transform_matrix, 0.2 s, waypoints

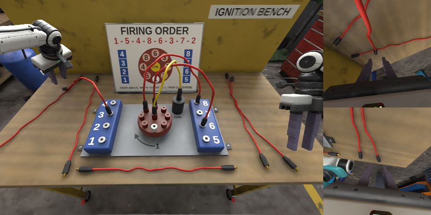R 326 -446 83, -64 -1 -77, 2 -100 0, 38. L 663 494 90, 21 46 -86, -90 43 1, 38. Base. Head 0 50. Camera 147 0 490, 64 0 -77, 0 -100 0
right matrix: 0.766 0.018 -0.642 0.326 0.012 -1.000 -0.014 -0.446 -0.643 0.003 -0.766 0.083; gripper: 0.038
left matrix: -0.382 -0.900 0.208 0.663 -0.774 0.435 0.460 0.494 -0.504 0.015 -0.863 0.090; gripper: 0.038
base: 0.000 0.000 0.000
head: 0.000 0.874

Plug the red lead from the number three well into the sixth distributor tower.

right matrix: 0.766 0.018 -0.643 0.326 0.012 -1.000 -0.014 -0.446 -0.643 0.003 -0.766 0.083
left matrix: -0.383 -0.900 0.209 0.664 -0.774 0.436 0.460 0.495 -0.505 0.014 -0.863 0.082
